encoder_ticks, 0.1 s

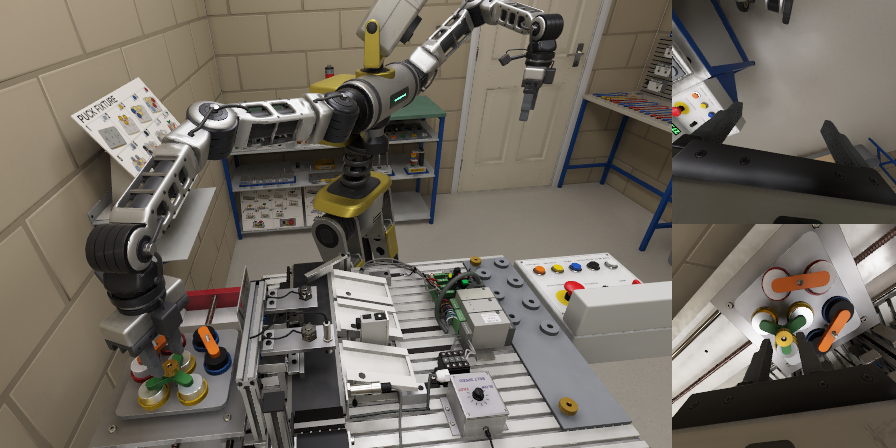R joints 64 113 -91 51 -66 77 104, 66 -767 1006, 0 0 -100, -20 98 0, 34. L joints -32 134 43 108 -55 81 -137, 397 244 1162, 0 0 -100, 0 100 0, 110. Torso joints 475. Base. Camera 512 -958 1485, -46 71 -53, 85 52 -4
2777,3334,1008,2632,1297,2924,3233,34,1685,3570,2536,3281,1422,2970,490,110,475,0,0,2048

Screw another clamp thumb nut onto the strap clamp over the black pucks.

2749,3355,1116,2634,1253,2998,3240,34,1684,3569,2536,3281,1421,2969,490,110,476,0,0,2048
